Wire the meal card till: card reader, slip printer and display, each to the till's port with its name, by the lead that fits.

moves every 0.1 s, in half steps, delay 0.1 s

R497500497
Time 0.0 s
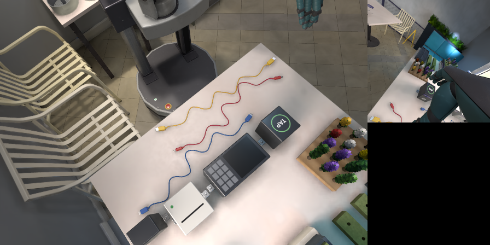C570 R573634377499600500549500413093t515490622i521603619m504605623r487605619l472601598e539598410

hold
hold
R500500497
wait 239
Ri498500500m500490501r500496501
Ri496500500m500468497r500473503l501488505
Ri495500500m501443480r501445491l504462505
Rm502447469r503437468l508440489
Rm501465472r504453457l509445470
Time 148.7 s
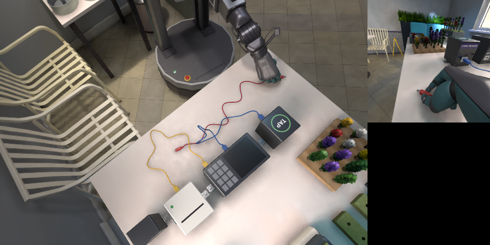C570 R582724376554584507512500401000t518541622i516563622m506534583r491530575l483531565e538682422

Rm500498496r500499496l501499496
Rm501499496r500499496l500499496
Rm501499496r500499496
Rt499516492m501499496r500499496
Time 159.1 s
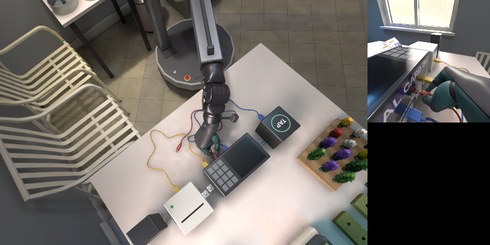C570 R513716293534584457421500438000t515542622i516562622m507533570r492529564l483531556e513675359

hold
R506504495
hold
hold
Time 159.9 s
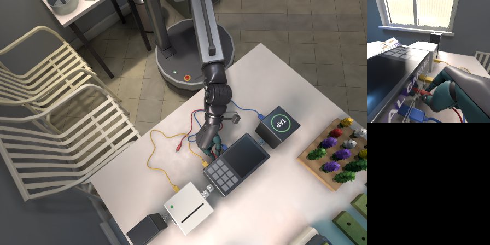C570 R513716293533584457421500439000t515542622i516563622m507533570r492529564l483531556e514675358

hold
Rt507529484
hold
hold
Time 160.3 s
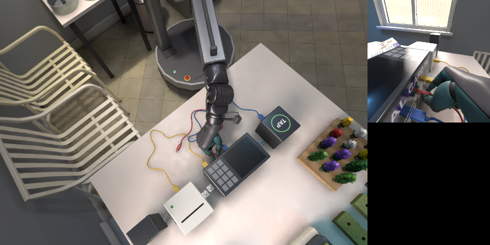C570 R514716293532584456419500441000t515543622i516563622m507533570r492529564l483531556e515675358

hold
hold
R506504495500496500500
R500504497500492500500
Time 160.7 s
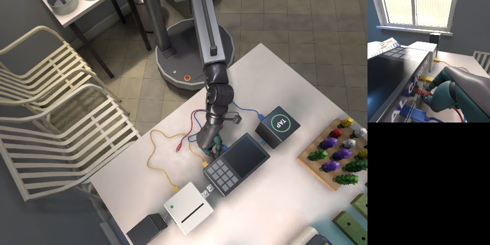C570 R514716293532584456419500441000t515543622i516563622m507533570r492529564l483531556e515675358

R499502498499490498500
R497502500499492498500
R497502500
hold
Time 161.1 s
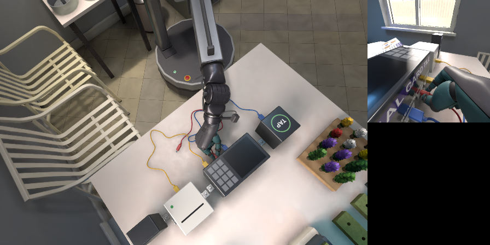C570 R513716293535583457423500436000t517542622i516563622m507533570r492529564l483531556e512675359

Rt505527486i505470488
Rt504518492i503479494l501500500
Rt503514494i502483495
Ri502484495
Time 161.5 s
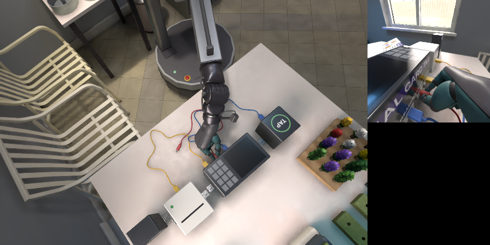C570 R513716293535583457423500436000t518541623i516562622m507533570r492529564l483531556e512675359

Rt503519492i503482495
Rt503523489i503479493l501500501
Rt502517493i502485496
hold
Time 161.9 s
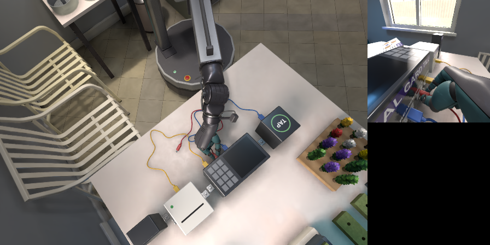C570 R513716293535583457423500436000t518540623i516561622m507533570r492529564l483531556e512675359

Rt502516494i502486496l500500501
Rt501508497i501493498
Rt500501500i499500500r499500500l501500500
Rt500499500i499500500r501500500l501500500
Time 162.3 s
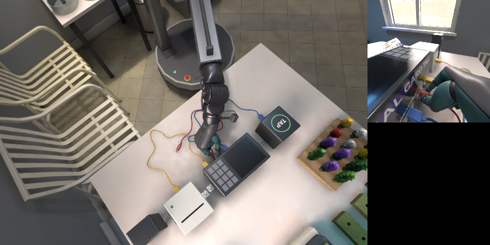C570 R513716293535583457423500436000t518540623i516562622m507533570r492529564l483531556e512675359

Rt500499500i499500500r501500500
Rt500499500i500499500r500500499
Rt500498500i500501500r499500500
Rt500494499i499504500m500500502r499500501l500500502
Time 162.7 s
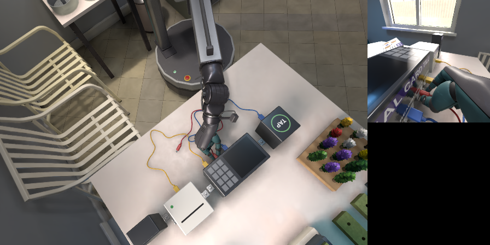C570 R513716293535583457423500436000t517538623i516564622m507532570r493529564l483531556e512675359

Rt499488499i499509501m500501508r499500503l500499505
Rt498490499i499507500m500501506r499501509l499501507
Ri500503500m499502510l500501510
Rt498498500i500499500m499502506r500501505l500502508
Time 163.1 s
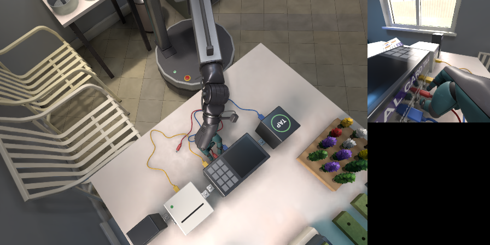C570 R513716293535583457423500436009t516528622i515571623m507533576r492529570l482530561e512675359

Rt499500500i500498500m500502505r500501503
R499498498i500497500m500501503r500501503
R497500497m500501503r500501503l500501502
R497500497m500501503l500501502
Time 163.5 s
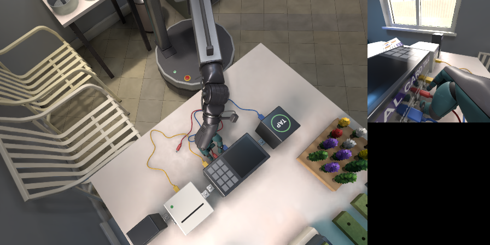C570 R513716293535583457423500436010t515527622i515569623m506535582r492531576l482532567e511675359

R497500497m500501503l500501502
R497492500m500501503r500500501l500500503
R495480504l500500501
R488470514l500500501
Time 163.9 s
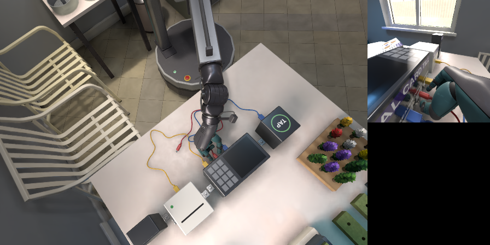C570 R512715293535583457423500436010t515527622i515568623m506536586r492531578l482532570e511673359

R480464526
R470462537
R462464546
R459466551
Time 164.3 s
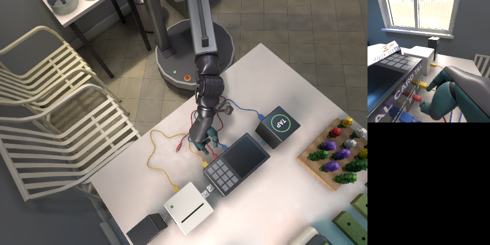C570 R506707299535583457423500436010t515527622i515568623m506537587r492531578l482532570e505666367

R459466554
R462466548
R465472543
R472478535
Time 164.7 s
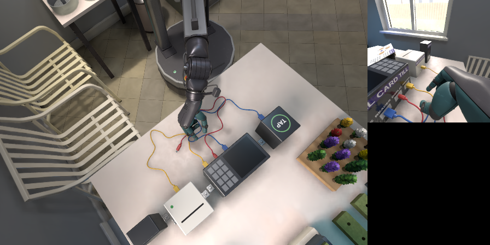C570 R497699311535583457423500436010t515527622i515568623m506537587r492531578l482532570e498660378

R480482526
R487490516
hold
hold
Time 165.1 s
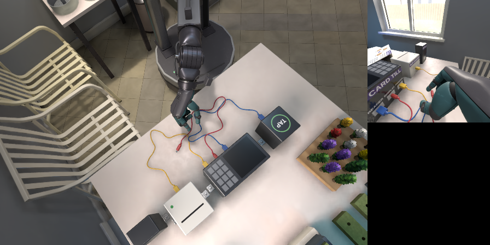C570 R493696316535583457423500436010t515527622i515568623m506537587r492531578l482532570e495658382

hold
hold
hold
hold
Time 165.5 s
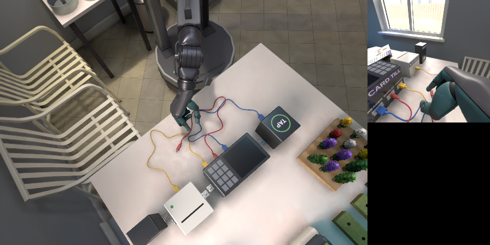C570 R493696316535583457423500436010t515527622i515568623m506537587r492531578l482532570e495658382

hold
hold
hold
hold
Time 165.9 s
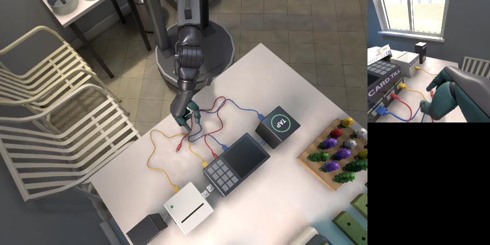C570 R493696316535583457423500436010t515527622i515568623m506537587r492531578l482532570e495658382

hold
hold
hold
hold
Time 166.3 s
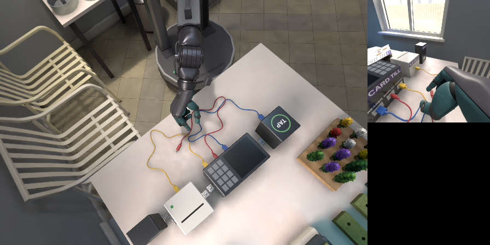C570 R493696316535583457423500436010t515527622i515568623m506537587r492531578l482532570e495658382

hold
hold
hold
hold
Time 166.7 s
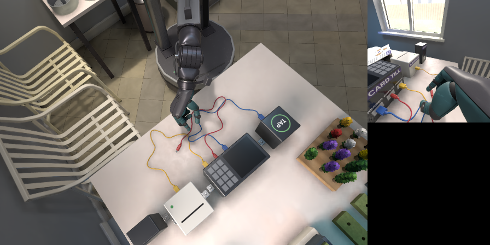C570 R493696316535583457423500436010t515527622i515568623m506537587r492531578l482532570e495658382

hold
hold
hold
hold
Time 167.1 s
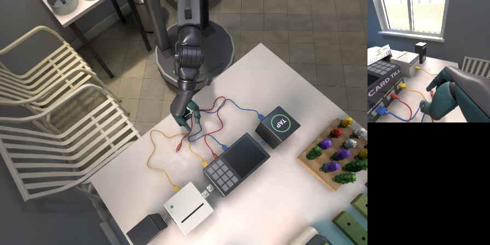C570 R493696316535583457423500436010t515527622i515568623m506537587r492531578l482532570e495658382

hold
hold
hold
hold
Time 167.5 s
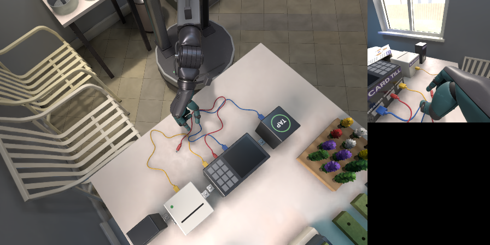C570 R493696316535583457423500436010t515527622i515568623m506537587r492531578l482532570e495658382

hold
hold
hold
hold
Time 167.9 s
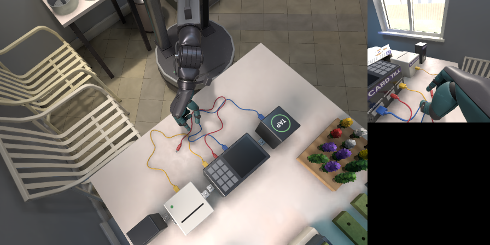C570 R493696316535583457423500436010t515527622i515568623m506537587r492531578l482532570e495658382

hold
hold
hold
hold
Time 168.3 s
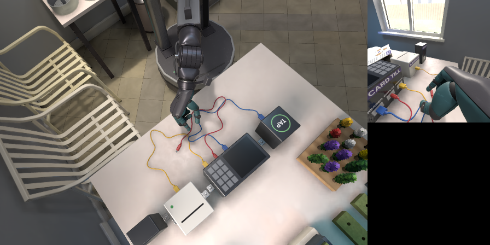C570 R493696316535583457423500436010t515527622i515568623m506537587r492531578l482532570e495658382

hold
hold
hold
hold
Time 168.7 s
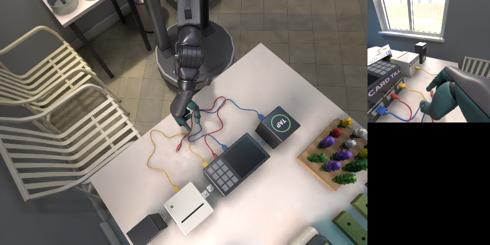C570 R493696316535583457423500436010t515527622i515568623m506537587r492531578l482532570e495658382

hold
B503496500
B510487500
B518476500
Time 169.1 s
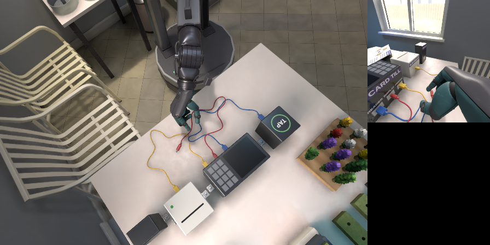C570 R493695315535583457423500436010t515527622i515568623m506537587r492531578l482532570e494658379

R497506493503500500500 B525466500
B531459500
B534455501
R502500499 B536452501
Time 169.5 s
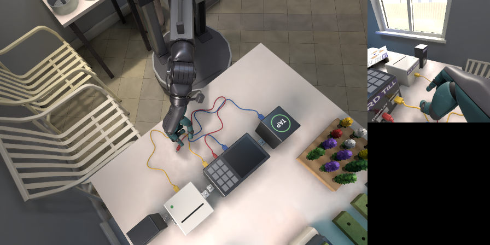C570 R485696296535584458423500436010t515527622i515568623m506537587r492531578l482532570e485658359

B535453500
B533456500
B529462500
B522470500
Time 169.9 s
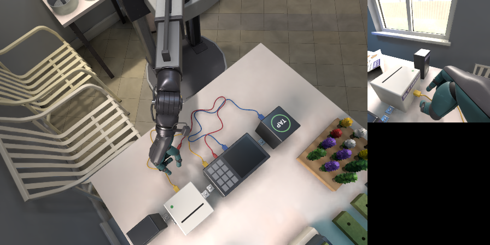C570 R475696273535584458423500436010t515527622i515568623m506537587r492531578l482532570e475658337

B515480500
B507491501
hold
hold
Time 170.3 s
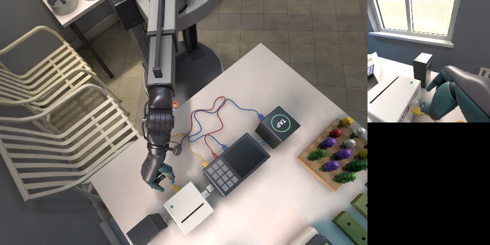C570 R471696264535584458423500436010t515527622i515568623m506537587r492531578l482532570e473658331

hold
hold
hold
hold
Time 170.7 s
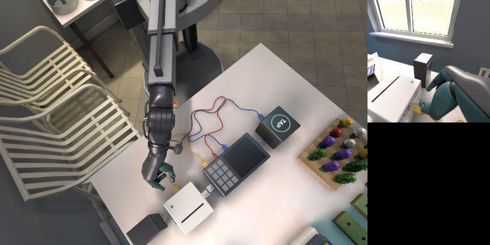C570 R471696265535584458423500436010t515527622i515568623m506537587r492531578l482532570e473658331

hold
hold
hold
hold
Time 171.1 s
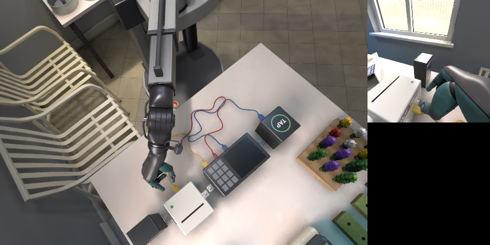C570 R472696265535584458423500436010t515527622i515568623m506537587r492531578l482532570e473658331

hold
hold
hold
R505504509500508500500t500498500i500502500
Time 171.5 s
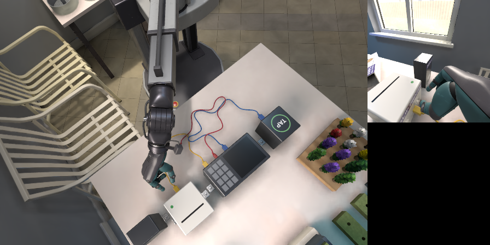C570 R472696265535584458423500436010t515527622i515568623m506537587r492531578l482532570e473658331

R509508521500516500500t500496500i500504500
R512512531500524500500i500504500
R514516537500530500500
R517518543502532499500
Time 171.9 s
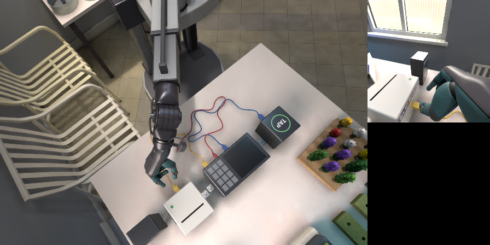C570 R473698270529584453415500448015t515524622i515571623m506537587r492531578l482532570e481660337

R518518545503534500500
R516516546501536502500
R518516545500536500500
R518518545500534500500
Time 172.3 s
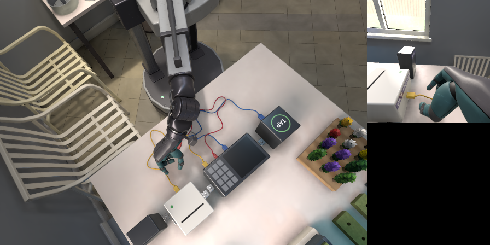C570 R476701281516584447404500472016t515523622i515572623m506537587r492531578l482532570e492663343

R517518543503534500500
R517518543503536500500
R518518545503536500500
R518518545500536500500
